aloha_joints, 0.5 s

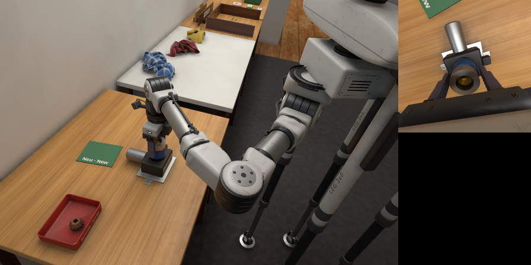R joints -52 85 84 120 -88 -97 -42, 658 -56 98, 1 0 -100, -44 -90 0, 67. Torso joints 621. Base. Camera 661 617 718, -16 -76 -63, -99 12 10
[-0.909, 1.481, 1.465, 2.096, -1.543, -1.701, -0.729, 0.61, 0.621, 0.000, 0.000, 0.000]

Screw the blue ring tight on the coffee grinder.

[-0.906, 1.472, 1.459, 2.094, -1.540, -1.712, -1.770, 0.61, 0.621, 0.000, 0.000, 0.000]
